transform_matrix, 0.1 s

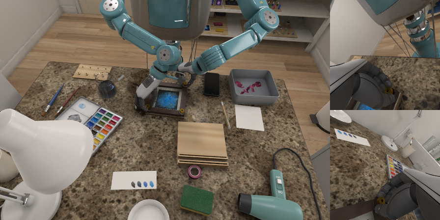R 590 -33 49, 1 -1 -100, 63 -77 1, 14, tips 14 31 125, 25 61 126, 6 61 125. L 443 112 49, 0 0 -100, 52 86 0, 15, tips 15 -32 125, 24 -62 126, 7 -62 126. Base. Camera 1072 98 672, -60 -8 -80, -12 99 0
right matrix: 0.775 0.632 0.007 0.590 0.632 -0.775 -0.008 -0.033 0.001 0.010 -1.000 0.049; gripper: 0.014; thumb: 0.014 0.031 0.125; index: 0.025 0.061 0.126; middle: 0.006 0.061 0.125
left matrix: -0.857 0.515 -0.005 0.443 0.515 0.857 0.001 0.112 0.005 -0.001 -1.000 0.049; gripper: 0.015; thumb: 0.015 -0.032 0.125; index: 0.024 -0.062 0.126; middle: 0.007 -0.062 0.126
base: 0.000 0.000 0.000

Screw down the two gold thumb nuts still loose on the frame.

right matrix: 0.458 0.889 0.006 0.590 0.889 -0.458 0.000 -0.033 0.002 0.005 -1.000 0.048; gripper: 0.026; thumb: 0.014 0.027 0.125; index: 0.024 0.068 0.125; middle: 0.006 0.068 0.125
left matrix: -0.992 0.128 -0.005 0.443 0.128 0.992 -0.002 0.111 0.005 -0.002 -1.000 0.049; gripper: 0.025; thumb: 0.015 -0.027 0.124; index: 0.024 -0.066 0.125; middle: 0.007 -0.068 0.125
